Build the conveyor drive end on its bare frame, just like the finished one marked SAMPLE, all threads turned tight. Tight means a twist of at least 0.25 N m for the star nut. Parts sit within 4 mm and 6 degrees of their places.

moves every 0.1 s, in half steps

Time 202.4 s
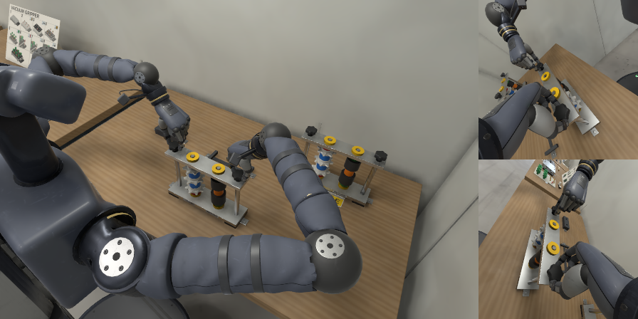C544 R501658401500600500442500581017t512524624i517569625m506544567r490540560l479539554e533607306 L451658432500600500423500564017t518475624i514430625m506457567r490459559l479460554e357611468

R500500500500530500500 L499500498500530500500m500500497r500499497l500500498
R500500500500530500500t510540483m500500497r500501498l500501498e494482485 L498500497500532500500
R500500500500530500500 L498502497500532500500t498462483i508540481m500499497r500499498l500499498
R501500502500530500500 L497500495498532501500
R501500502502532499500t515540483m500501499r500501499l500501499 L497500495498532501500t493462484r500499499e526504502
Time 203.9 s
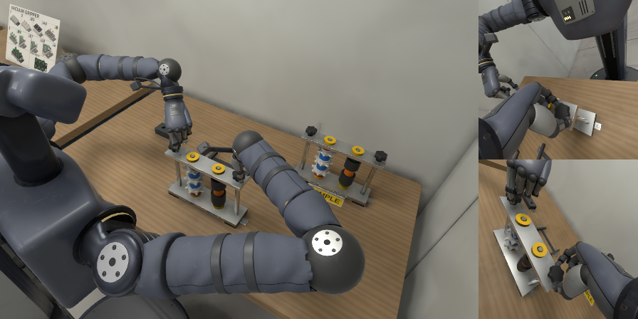C544 R500658401500600500500500600016t506524623i517567625m506545563r490543556l478542551e530599302 L451658432501600500474500596016t524473624i514430625m506455563r490457556l478459551e371616469

R499500498500500500500
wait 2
L495500498500506500500t485463483i507542480
Rt516527492i502478492
R502500499499506498500t503505499i500496499
R502500499499508498500t500499500i500501500
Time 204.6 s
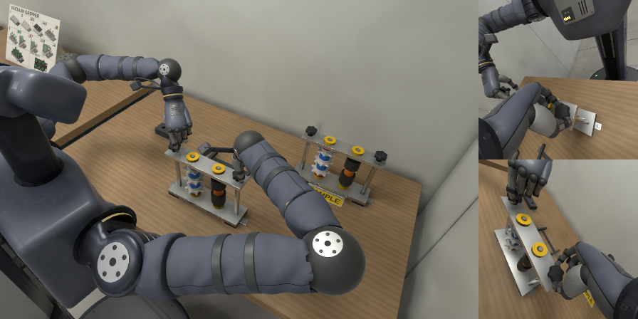C544 R501658401500600500499500600017t506524623i519568625m506545563r490543556l478542551e530599302 L451658432501600500474500597017t524474624i514430625m506455563r490457556l478459551e371616469

R502500499t500497500i499502500
Rt501496500i499503500
Rt503492500i499506500m500500502r500499501l500499501
Rt506492500i498509500m500499506r500500503
Rt507496501i498507500r500499505l501498505
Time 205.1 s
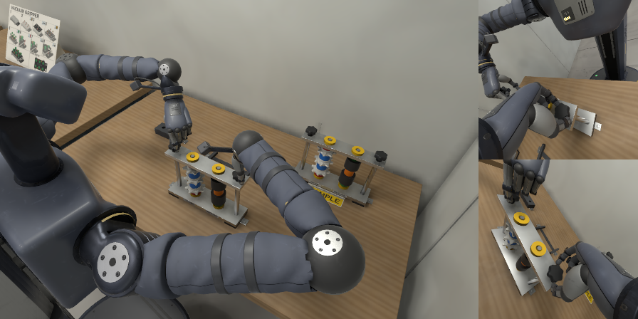C544 R501658401500600500502500600028t508516623i517576625m506544565r490543557l478541551e530599302 L451658432501600500474500597017t524474624i514429625m506455563r490457556l478459551e371616469

Ri498502500m500500506r500497505l501499504
Rt504501501i499498500m500500506r500498506
R500498500500492500500r500500503l501499503
R502498499500472500500t502501500r500501503
R503498498499456498500m500500501r500500502l501499503
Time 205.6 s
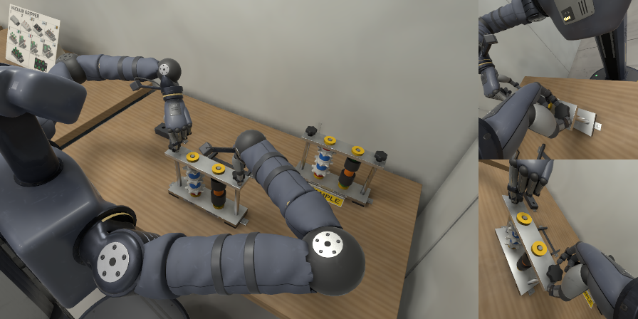C544 R501658401500600500493500600029t515516624i515577625m506544573r490541564l479539557e530600302 L451658432501600500474500597016t524473624i514429625m506455563r490457556l478459551e371616469

R502500499499448498500m500500501l500500502
R500500500500446500500r500499501
R499500498500448500500
R499498498500456500500e505512513
R497498499500474500500
